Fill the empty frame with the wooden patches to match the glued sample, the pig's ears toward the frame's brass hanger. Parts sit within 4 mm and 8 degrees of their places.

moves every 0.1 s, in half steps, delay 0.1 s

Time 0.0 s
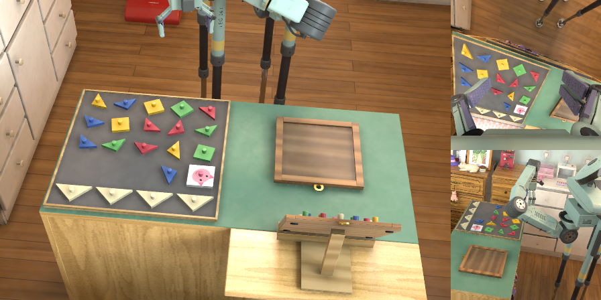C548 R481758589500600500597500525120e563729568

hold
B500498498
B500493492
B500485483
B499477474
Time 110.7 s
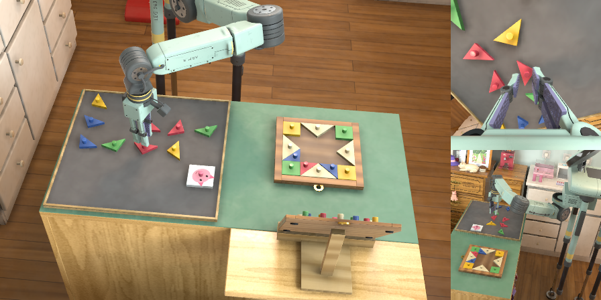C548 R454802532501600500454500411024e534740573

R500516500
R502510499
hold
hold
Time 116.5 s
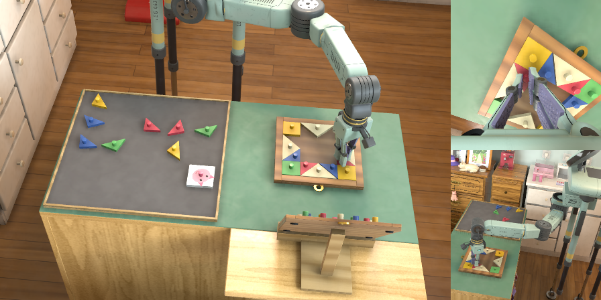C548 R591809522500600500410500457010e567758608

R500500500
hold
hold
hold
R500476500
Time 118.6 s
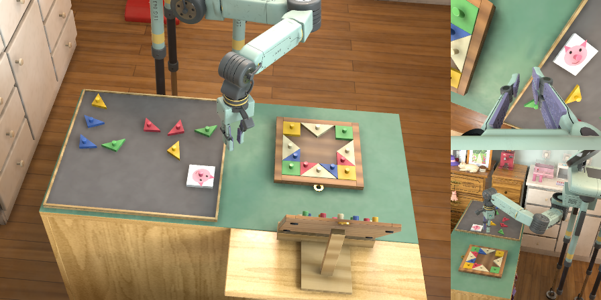C548 R512800528501600500410501457024e562750602

R370500510e456496433
R369500508501502502500
R372500509
R368500510
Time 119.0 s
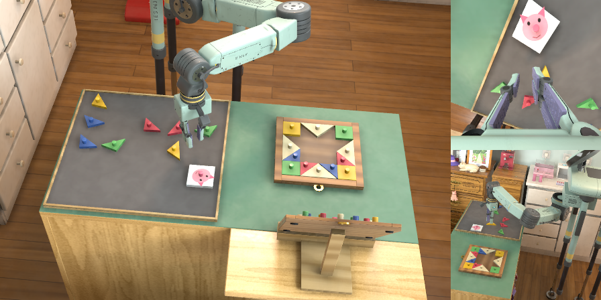C548 R485800530501600500409501458024e553748588

R369500511
R370500510
R370500510
R370500510e408496442
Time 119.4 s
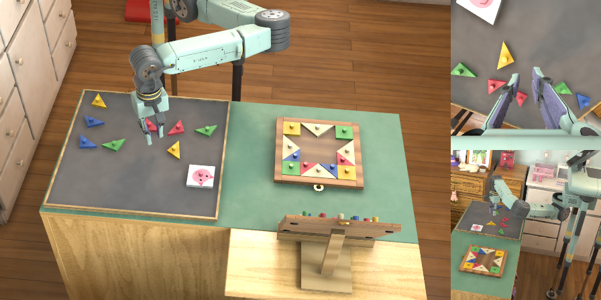C548 R457800532501600500409501458024e537745573

R369500511e401500445
R370500510
R370500510498502501500
R396504509
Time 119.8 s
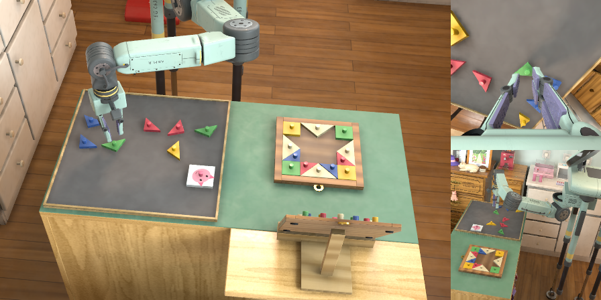C548 R429800534501600501409501458024e515743561

R420510507
R455514502
R478518500
R494518499
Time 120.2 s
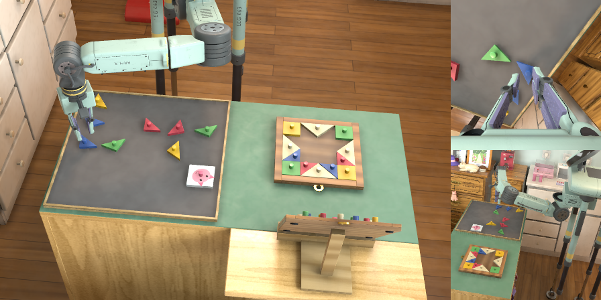C548 R412802536501600500409501459024e499744557

R500516500
R500510500
hold
hold
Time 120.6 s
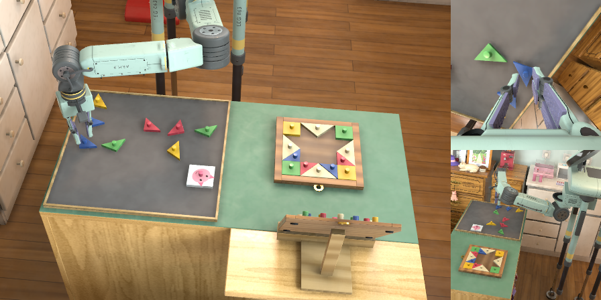C548 R411805536500600500409500459024e499745557

hold
R502514499
R502528499500500500476
R500528500
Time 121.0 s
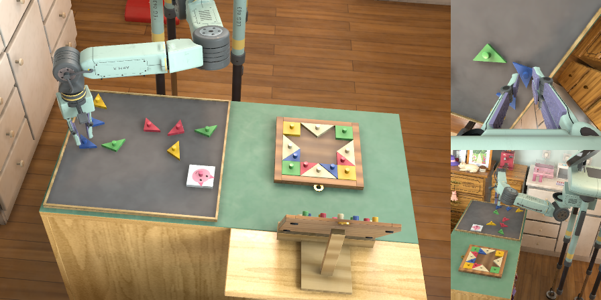C548 R411807536500600500409500459024e499746557

R500518500
hold
R500504500
hold
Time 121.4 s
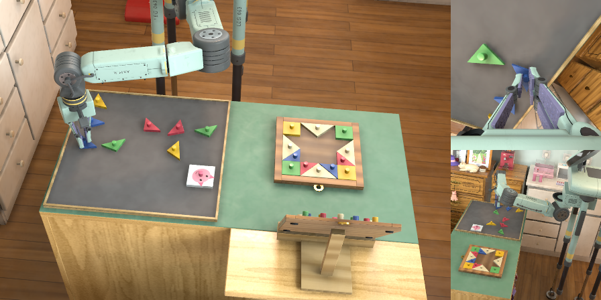C548 R411810536500600500409500459011e499747556

hold
R500476500
R504452499501502502500
R527438501500510500500
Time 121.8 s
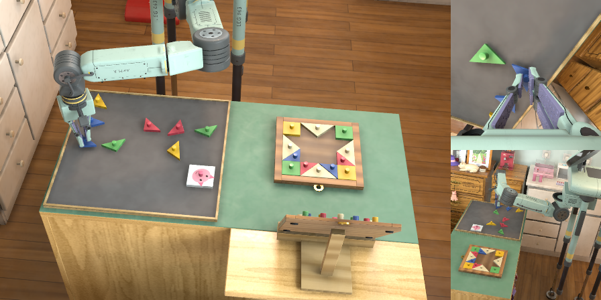C548 R411807536500600500409500459010e499747556

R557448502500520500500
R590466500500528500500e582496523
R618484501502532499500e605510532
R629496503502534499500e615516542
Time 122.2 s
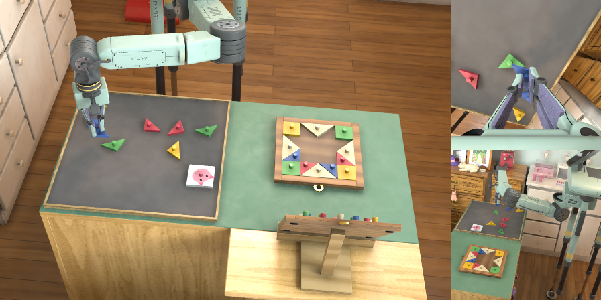C548 R425798536500600499404499473010e509743560

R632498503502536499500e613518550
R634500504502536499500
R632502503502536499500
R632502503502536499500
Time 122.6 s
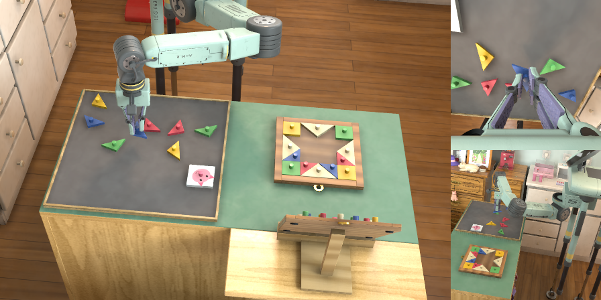C548 R453797537499600500400499499011e533746570

R630500502500534497500
R630500502500534497500
R630502502502534499500e570498586
R629502503502534499500e561494587
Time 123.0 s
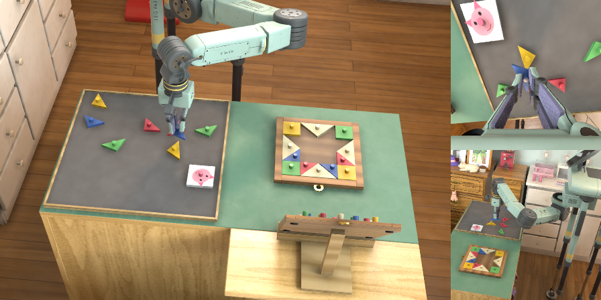C548 R480797537500600500403500524011e552751586

R633500502500536500500e557504589
R630500502500536500500e545494586
R633500502499536498500e538494583
R630500502499536498500
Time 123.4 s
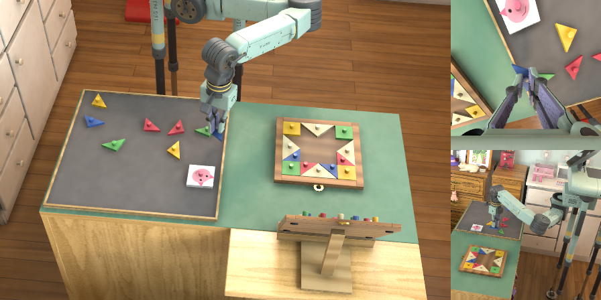C548 R507797538499600500412499547010e564751604

R630502502500536500500e524504566
R630500502502534499500e516488562
R632498503500534497500e513492554
R632500503499536498500
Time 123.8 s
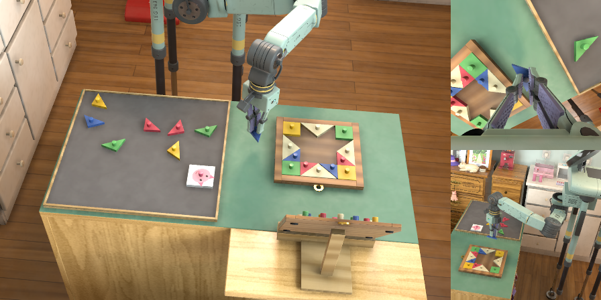C548 R534797538499600500426499568010e569751619

R633502502499536498500
R630500502499536498500
R629500503499536498500
R630500502499536498500
